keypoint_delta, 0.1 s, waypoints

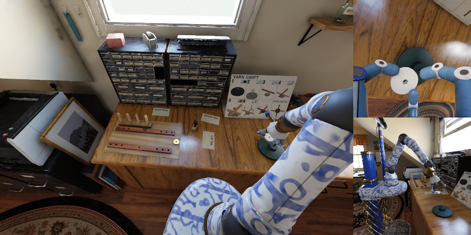R 513 644 395, 25 93 28, 95 -19 -23, 42, tips 0 -32 133, 20 11 130, -26 18 133. Base. Camera 783, 0 78 63, 100 0 0

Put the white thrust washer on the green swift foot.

R579514497526497492493501492t500506498i500500500m506491496 B500499500
